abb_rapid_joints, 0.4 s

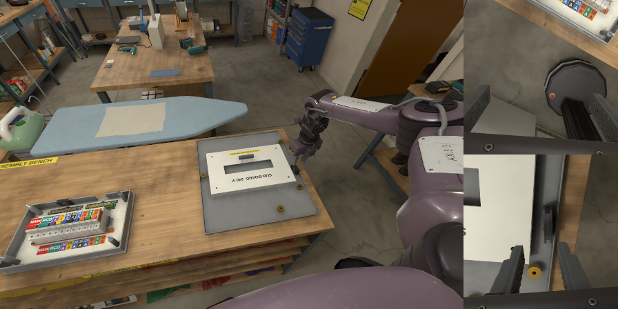R joints 81 55 -108 60 -65 8 -82, 522 -472 956, 0 1 -100, -1 -100 -1, 36. L joints 4 127 -7 117 -69 32 132, 367 430 1220, 0 0 -100, 22 -98 0, 110. Torso joints 888. Base. Head -21 49. Camera 129 -28 1597, 61 -23 -75, -35 -94 0
T_ROB_R: MoveAbsJ [81.2,55.5,-107.7,60.3,-65.2,7.9,-81.9], vmax, fine, tool0;
T_ROB_R: g_MoveTo 36.1;
T_ROB_L: MoveAbsJ [4.2,127.3,-7.5,117.2,-69.1,31.7,131.8], vmax, fine, tool0;
T_ROB_L: g_MoveTo 110.0;
Set_torso [888.4];
Set_base [0.0,0.0,0.0];
Set_head [-20.6,48.7];

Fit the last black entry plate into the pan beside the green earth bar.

T_ROB_R: MoveAbsJ [79.4,53.9,-107.9,57.0,-63.9,8.5,-82.1], vmax, fine, tool0;
T_ROB_R: g_MoveTo 22.1;
T_ROB_L: MoveAbsJ [4.1,127.4,-7.4,117.1,-69.1,31.7,131.9], vmax, fine, tool0;
